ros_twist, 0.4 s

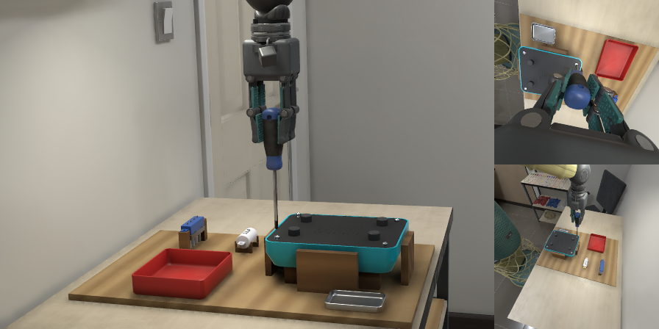R 685 100 1124, 1 0 -100, 99 -14 0, 31. Base. Camera 394 1362 1339, 25 -95 -20, -97 -25 -4

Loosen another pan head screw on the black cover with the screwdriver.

twist: {linear: {x: -0.001, y: -0.001, z: -0.031}, angular: {x: 0.00, y: 0.00, z: 0.00}}
gripper: {position: 0.000}
cmd_vel: {linear: {x: 0.000, y: 0.000}, angular: {z: 0.000}}
